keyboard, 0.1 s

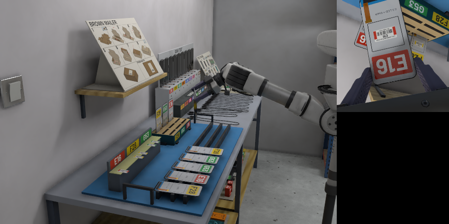R 131 408 1692, -83 54 13, 14 42 -90, 71. Camera 632, 0 28 96, 100 1 0

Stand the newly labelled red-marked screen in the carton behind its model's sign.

> a14 w16 k5 e5 j2 x4
